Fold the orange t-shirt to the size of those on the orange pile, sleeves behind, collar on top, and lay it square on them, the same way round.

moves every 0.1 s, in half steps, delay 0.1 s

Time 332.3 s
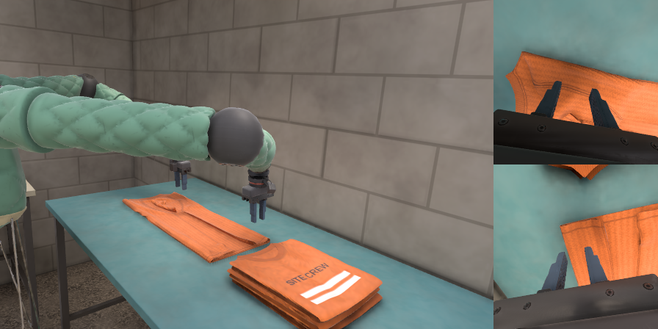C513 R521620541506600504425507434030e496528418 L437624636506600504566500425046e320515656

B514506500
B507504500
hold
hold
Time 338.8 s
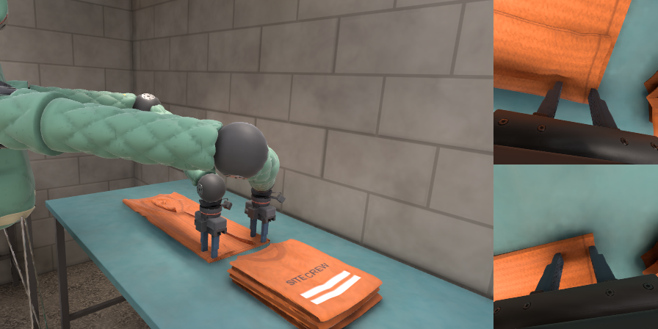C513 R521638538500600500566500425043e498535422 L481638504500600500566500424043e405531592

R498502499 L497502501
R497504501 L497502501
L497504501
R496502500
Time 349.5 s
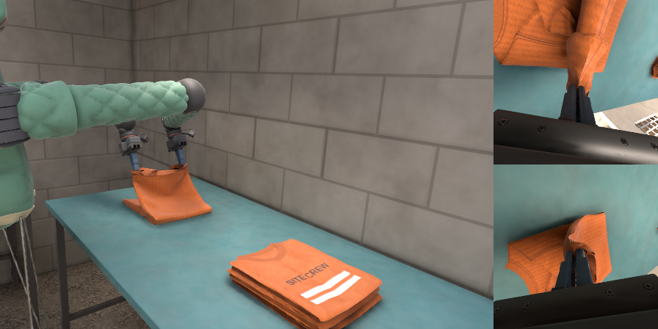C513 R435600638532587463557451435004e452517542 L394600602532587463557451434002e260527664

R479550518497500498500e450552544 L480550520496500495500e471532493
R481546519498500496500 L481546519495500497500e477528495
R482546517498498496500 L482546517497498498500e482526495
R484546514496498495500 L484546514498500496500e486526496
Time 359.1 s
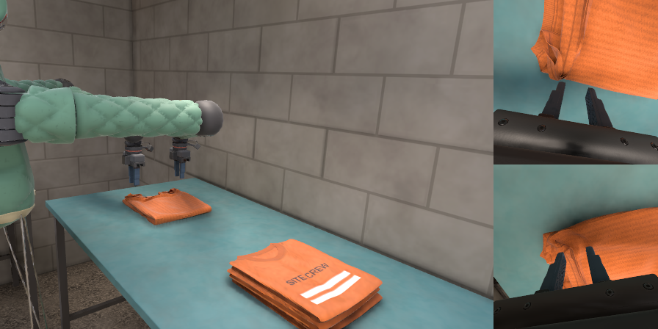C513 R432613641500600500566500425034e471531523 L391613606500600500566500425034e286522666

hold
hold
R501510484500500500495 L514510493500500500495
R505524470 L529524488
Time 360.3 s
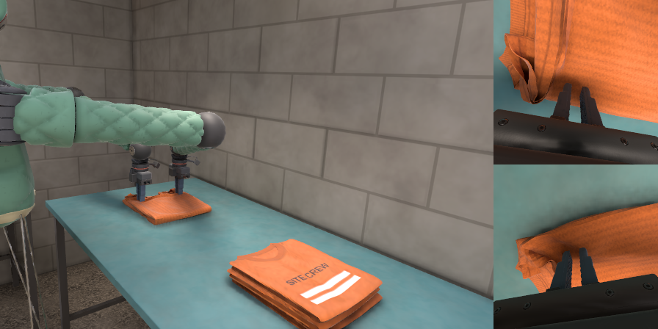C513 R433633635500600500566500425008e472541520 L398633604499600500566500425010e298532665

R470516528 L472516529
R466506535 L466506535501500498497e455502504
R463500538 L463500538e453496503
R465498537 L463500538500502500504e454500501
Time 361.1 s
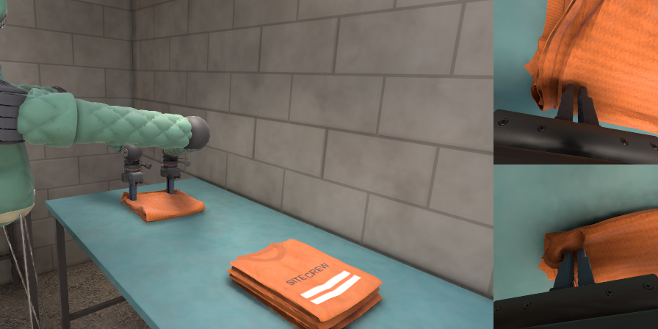C513 R419636651500600499565500424008e458545536 L384636620500600500566500424008e277531666

R462498540 L462498540
R465494537503500499505 L463494538
R467484533 L468486534
R473470528500500500507 L473474528502498501506
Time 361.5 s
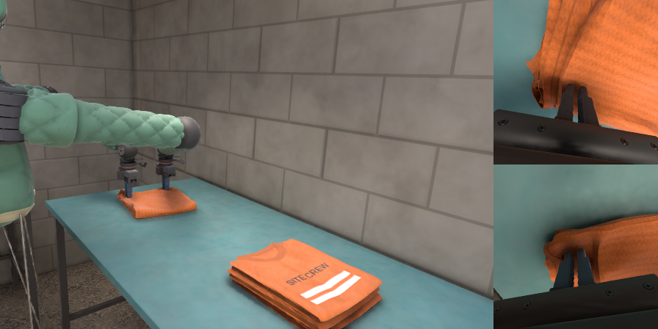C513 R412636659500600500566500424008e451546541 L377636628500600500566500425008e268531665

R483456515500500500500 L483458515e478484498
R492448505500500500505 L492448505500500500511e487480499
R504446493 L503444495
R511444486500500500506 L510446488500500500506
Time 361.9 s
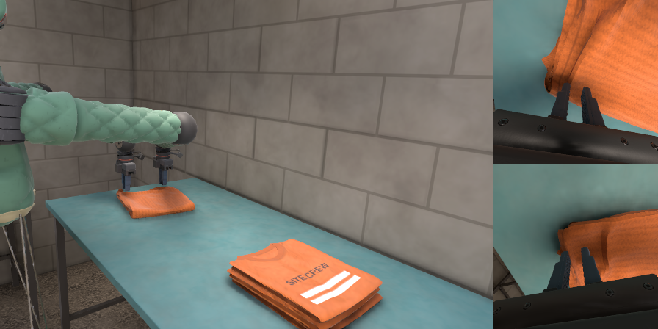C513 R409626662500600500566500424020e448541544 L374626631500600500566500425019e260527664

R516450479 L516452479
R519456474500500500505 L522456474502500501505
R525462468 L525460468
R527466465500500500506 L527466465500500500506e544484505
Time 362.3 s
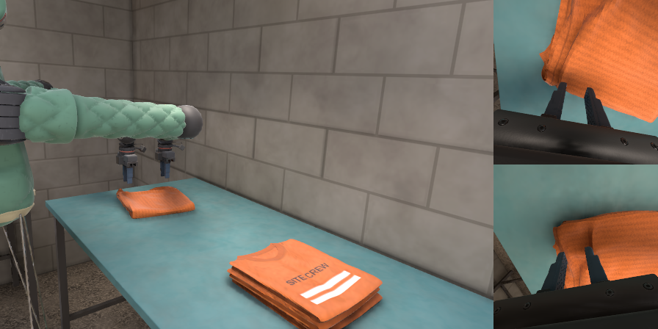C513 R413617657500600500565500424031e455535540 L378617627500600500566501425030e265524665

R528472463 L530474465e547490504
R531476463500500500504e523490479 L531478463500500500504e549494505
R532484461 L529484462e550500504
R532482461500500500504 L533482459500500500504e552496505
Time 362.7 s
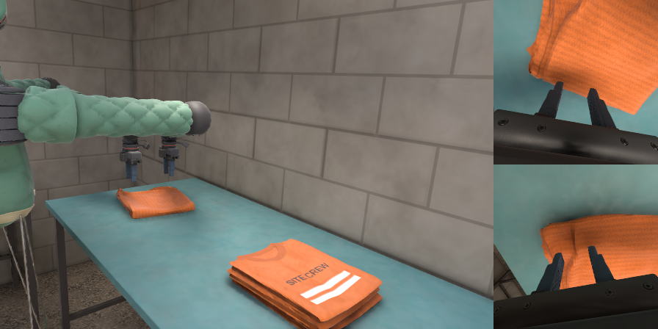C513 R420612650500600500566500424041e462531533 L385612619500600500566500425040e274521666

R531490458 L531490458e556504502
R528492463 L529494462e551504502
R518496476 L519496474
R506494490
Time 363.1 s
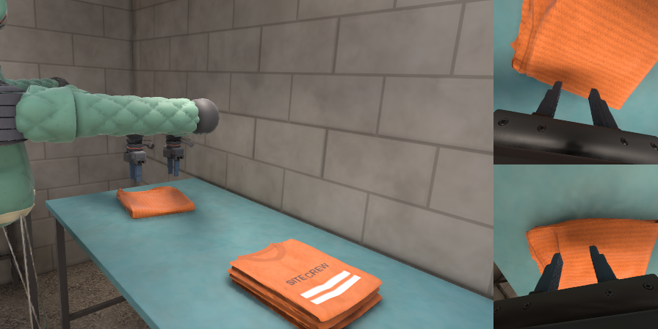C513 R426611644500600500565500424045e468529526 L391611612499600500566501425044e283520666

hold
hold
hold
hold
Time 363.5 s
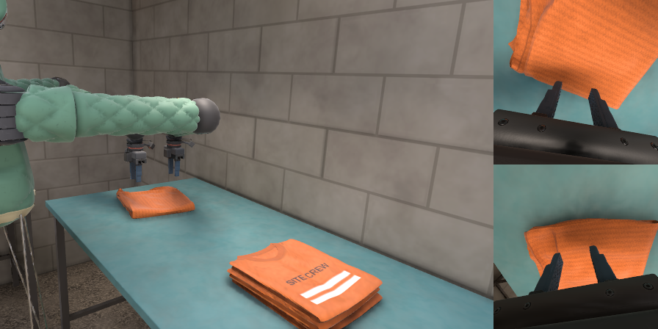C513 R425611643500600500565500424045e468529526 L390611613500600500566500425044e283520666

R500498496
L499496497
hold
hold
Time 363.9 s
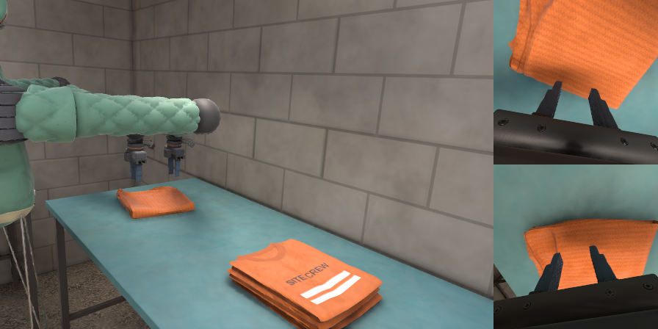C513 R426611643500600500565500424045e468529526 L391611613500600500566500425044e283520666

hold
hold
R515500474500504500503 L508502477500504500503
R530504450500508500506 L515506455500508500506
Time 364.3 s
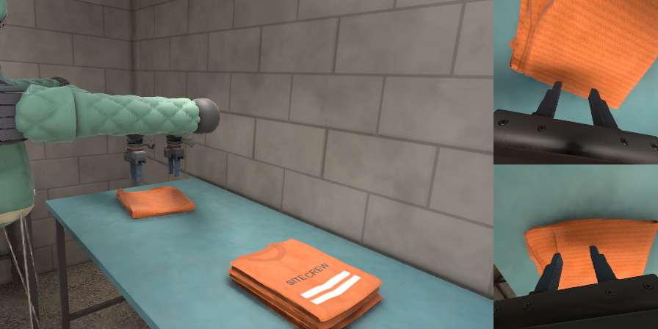C513 R426612642500600500565500424045e469529525 L391612611500600500565500424044e284521666

R542508434502510501500 L521508442500512500500
R541508432502510501504 L522508440500512500504e556510498
R544510428500510500500 L521510437500512500500e565508494
R543510425500512500503 L521510435500512500503e568508494
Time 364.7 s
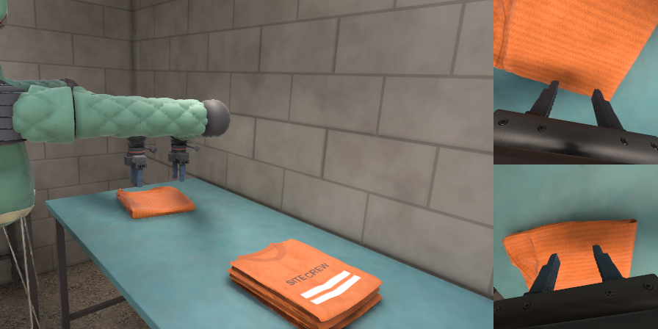C513 R435614628500600501559500419055e479529512 L396614599499600500559500419054e296522666

R543512425500512500500 L521510435500512500500
R545510427500512500504 L522510436501512498504
R545510427500512500500 L522512436501512498500
R542508432500510500503 L520510439500510500500
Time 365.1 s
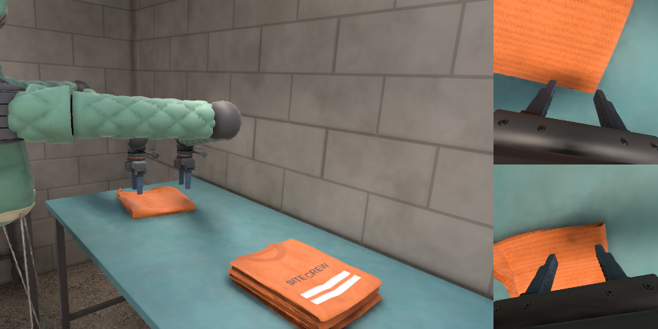C513 R445617613500600501551501414062e487530497 L400617586500600501551501414061e310524664

R537508436498510499500 L519508441500510500500e560510488
R532508442498510499500 L518506450498510499500e554506487
R521502464 L511502469e531508492
L503498488500502500503
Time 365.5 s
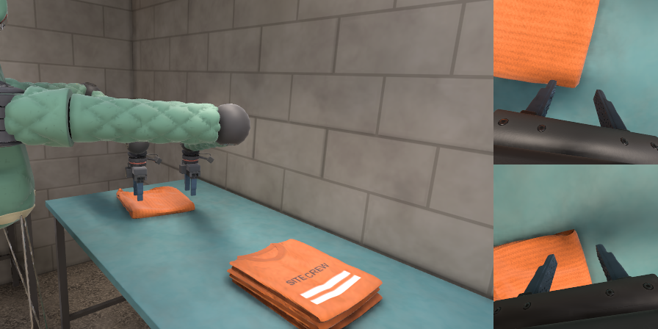C513 R452619601500600501546500411065e491530486 L404619576500600500546500411061e320525661

hold
R497498501 L497498501
hold
hold
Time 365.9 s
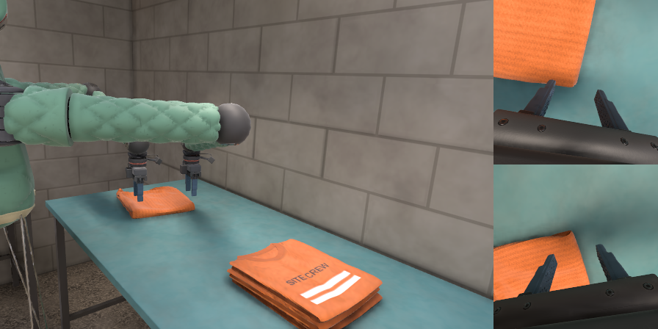C513 R452619601501600500546500411065e491530486 L404619576500600500545500411064e320525661

hold
hold
hold
R497498501 L498498499
hold
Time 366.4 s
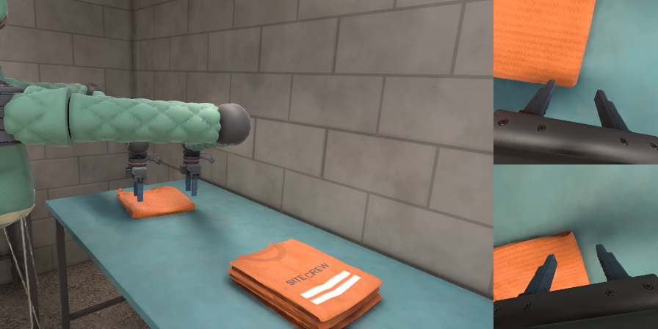C513 R452619602501600500546500411065e491530486 L404619576500600500546500411064e320525661

L498498499
hold
hold
R494510501507498504496 L499510502505496503496
R491524506512494508500 L501526506511494505500
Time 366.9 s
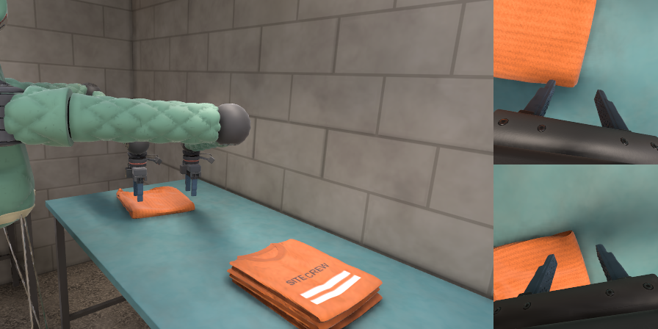C513 R451619602500600501546500411065e491531485 L404619576500600500546500411064e321525661

R492536509512494508495 L503536507513494506495
R493536507510494506496 L504538505510494506495
R494540506507496504500e496534502 L502540504507496504500
R496538502e495526508 L501540503
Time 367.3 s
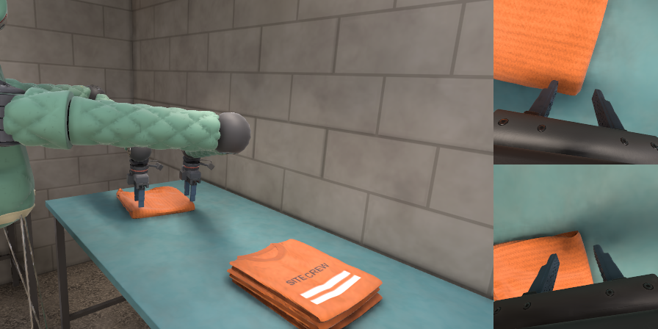C513 R450626604495600507550509414057e491537484 L404626578496600507549509413056e325528660

R496536502502500501500 L499536502
R497532501 L497532501
R498518499 L498518499
hold
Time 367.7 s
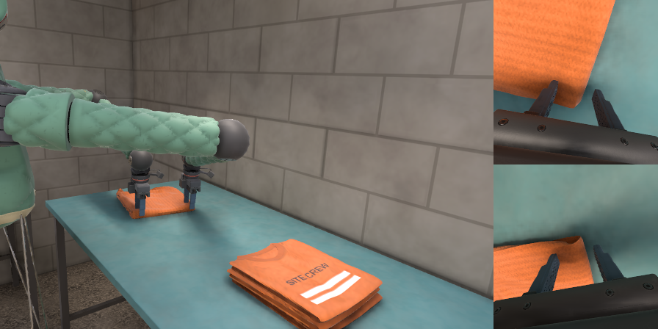C513 R449635605494599509550511414057e491542485 L404635579495599509550510414056e327533659

hold
hold
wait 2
R500500500 L498500499
R498504499 L498504499
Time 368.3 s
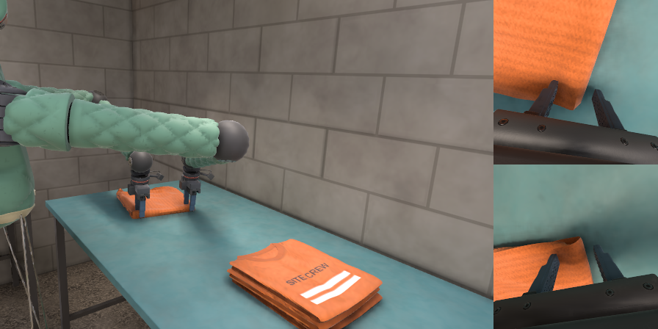C513 R449635604494599509550511414057e491542485 L404635579495599509550510414056e327533659

R498508499 L499508497
R499508497 L499508497
R499506497 L498508499
R498504499 L498506499
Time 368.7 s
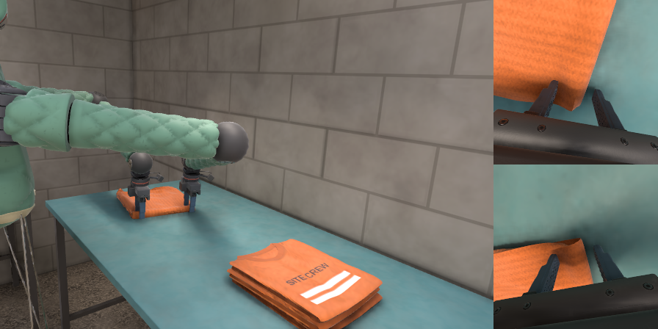C513 R450638605494599509550511414057e490543485 L404637579495599509550510414056e328535659

R498502499
L498502499
R499500497
hold
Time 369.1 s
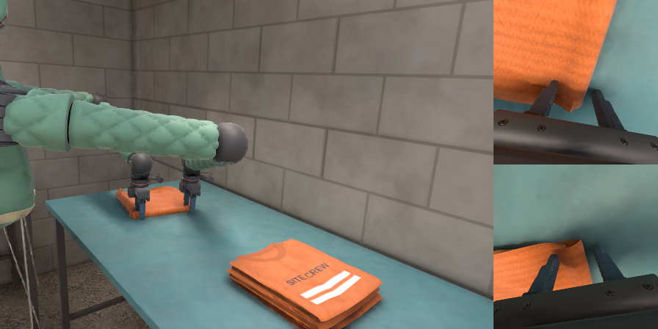C513 R449638605494599509550511414057e490543485 L404638579495599509550510414056e328535659

R498500499 L499500497
R498500499 L499502497
R498502499500500500495 L498502499500498500495
R497500501 L497500501
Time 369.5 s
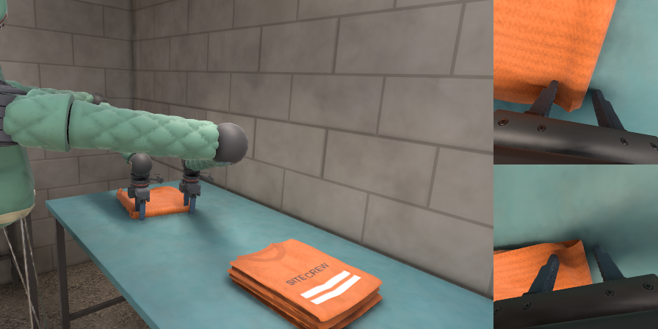C513 R449639605494599509550511414057e490544485 L404639579495599509550510414056e328536659

R497500501500500500494 L496500502500500500494
R497500501498500499494 L496500502
R496500502 L496500502500500500495
R496500502500500500495
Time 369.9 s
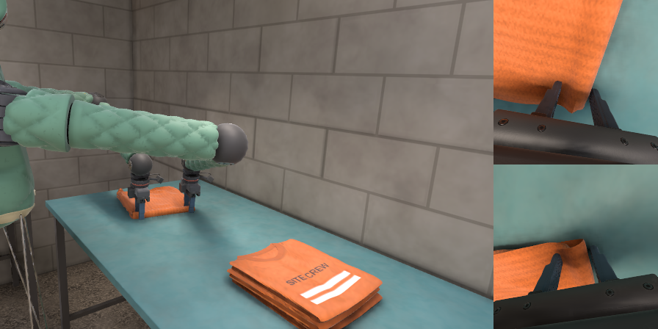C513 R449639605494599509550511414046e490544486 L404639580494599509550511414041e327535659

L497500501500500500494
R500500500498500499494 L496502502
R499500502 L496502502498500499494
R496502502500500500495 L496500502
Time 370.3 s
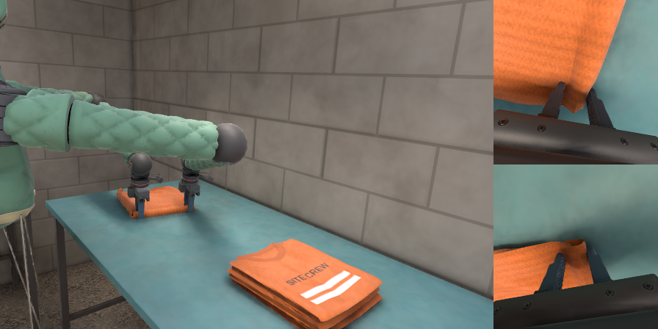C513 R448638606494599509550511414035e490544487 L403639581494599509550511414030e326535659

R496502502 L496500502500500500495
R499502502500500500494
R499500502 L497502501500500500495
R497502501498500499495 L496502502
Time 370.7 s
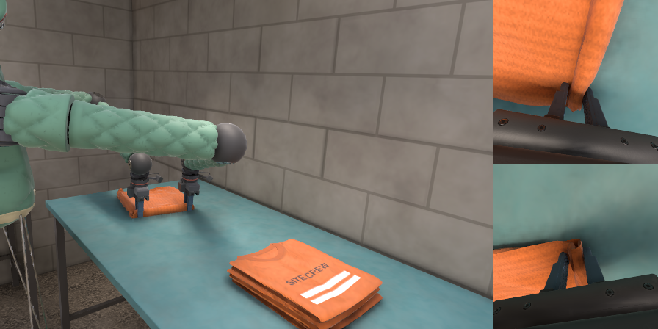C513 R448638607493599510550512414025e489544488 L403638581494599509550511414021e325535659

R497502501 L496500502500500500494
R499500502498500499494 L496500502
R499502502 L496502502500500500494
R497502501500500500494
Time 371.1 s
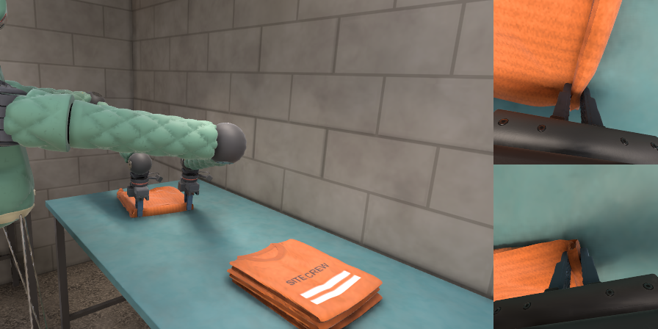C513 R448638608494599509550511414016e489544489 L402638582494599509550511414012e324535660

L498502499500500500496
R499502497501500498496
hold
hold
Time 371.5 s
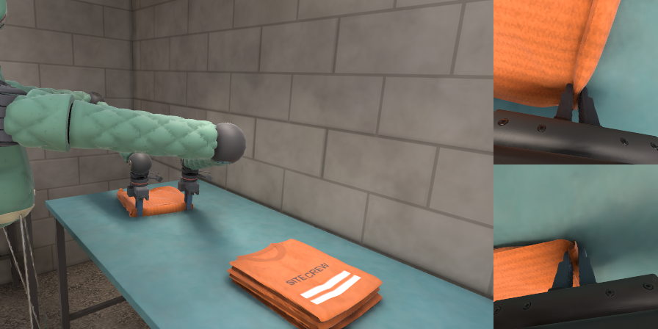C513 R447638608494599510550511414010e489544489 L402638582494599509550511414010e324535660

R498500499500502500497 L498502499500500500497
hold
R499502497 L498502499500500500497
hold
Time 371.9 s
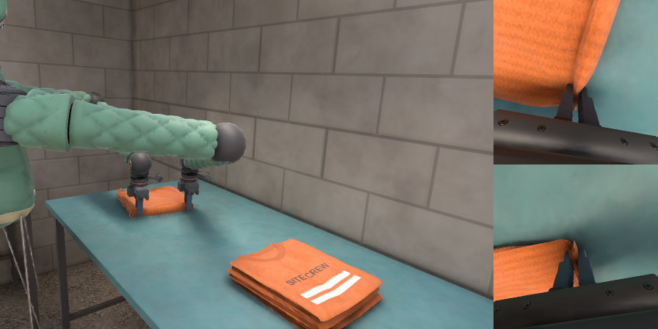C513 R447638608494599510550511414009e489544489 L402638582495599509550510414009e324535660

R499502497499500502497
R499502497499500502504 L498502499
hold
hold
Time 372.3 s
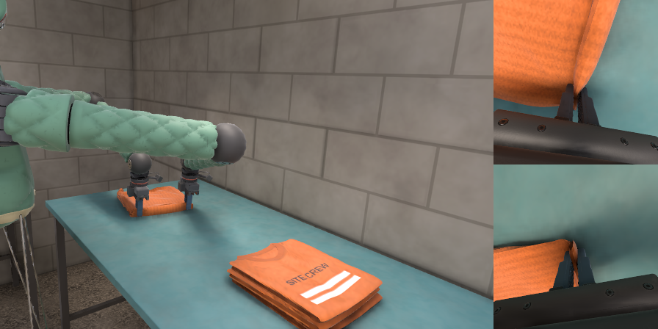C513 R447638608494599510550512414008e489544488 L402638582495599509550510414008e324535660

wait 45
R498498499 L497498501
R499482502499500497500 L496482502
R497462505498500496500 L494464506
R493450507 L492452505499500497500
R492446509497502498500 L492446505
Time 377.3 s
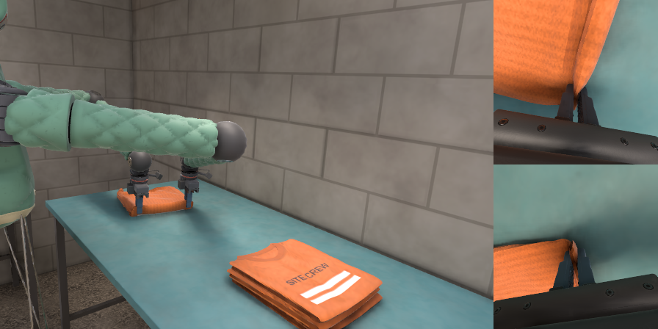C513 R447634609495599509550510414008e489540490 L402634583495599509550510414008e321532661

R493446507 L493444507498502499500e482470505
R494442510498500499500 L492446509
R494444510498500499500 L491444511498500499500
R492442512 L491444511
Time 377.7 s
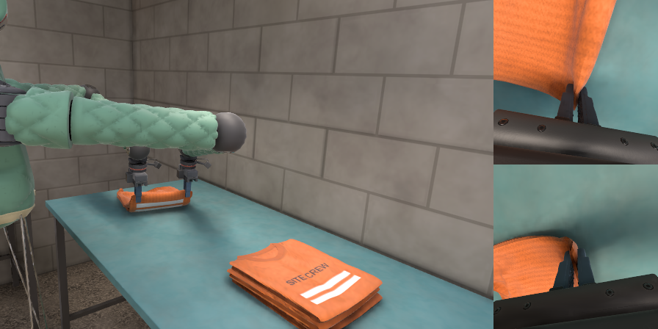C513 R446624611496600507550508414008e489536492 L400624585496600508550509414008e317526662

R490444512498500499500 L491444513
R489442514 L490442512e476470504
R488440516498500499500 L489440514498500499500e469472504
R486438517 L488438516e463474505
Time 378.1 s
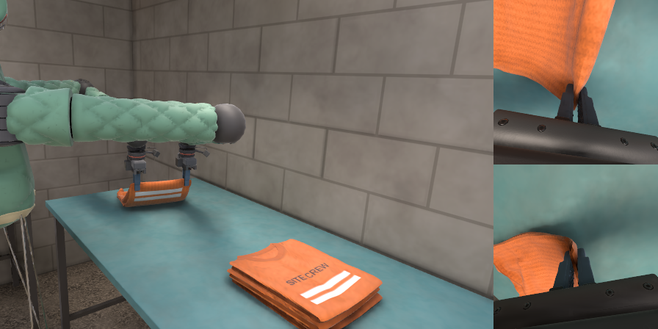C513 R444611615497600506550507414008e487528495 L398611589497600507550508414008e308518664

R485436519 L485438519e461474506
R485436519498500499500 L485438519497500501500e462474504
R485438519 L486436517
R485438519 L485438519
